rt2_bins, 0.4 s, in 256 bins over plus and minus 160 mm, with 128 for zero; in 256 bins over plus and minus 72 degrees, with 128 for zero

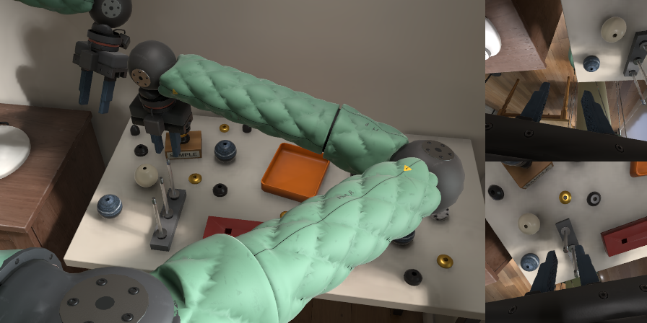R 612 -49 172, 0 0 -100, -2 -100 0, 28. L 657 133 219, -48 14 -86, -28 -96 0, 49. Base. Camera -78 -430 913, 67 21 -71, 28 -96 -2

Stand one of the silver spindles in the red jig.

0 127 128 126 128 128 128 190 128 128 128 128 128 128 143 128 128 128
